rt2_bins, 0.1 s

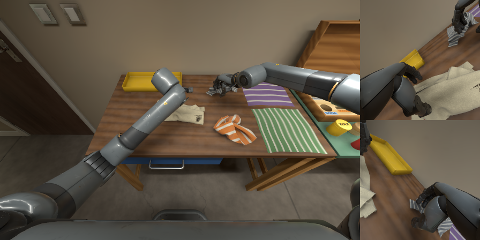R 699 -207 932, 17 5 -98, 92 34 18, 36, tips 17 20 124, 26 73 125, 6 73 124, -15 73 121. L 616 35 937, 0 0 -100, -100 0 0, 65, tips 17 -6 123, 27 -87 125, 6 -88 125, -16 -88 121. Base. Head 0 52. Camera 125 0 1416, 62 0 -79, 0 -100 0

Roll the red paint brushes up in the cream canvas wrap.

0 128 128 128 128 128 128 159 128 128 128 128 128 128 128 128 128 128 128 128 135 138 131 128 128 128 80 128 128 128 128 128 128 128 128 128 128 128 128 128 128 128 128 128
